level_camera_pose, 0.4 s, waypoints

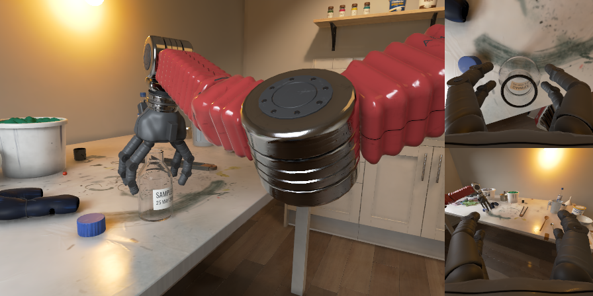R 607 -73 844, -99 7 14, 14 -3 99, 126, tips 18 -74 147, 18 74 147, -18 74 147, -18 -74 147. L -132 180 586, -16 97 18, 79 1 62, 86, tips 18 51 146, 18 -51 146, -18 -51 146, -18 51 147. Camera 260, 0 19 98, 100 -1 0
R652482461401507514514497599126t500500500i500500500m500500500r500500500 L467545397484597518579501562086t500500500i500500500m500500500r500500500

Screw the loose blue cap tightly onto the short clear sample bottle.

L468521393485597517572499570086
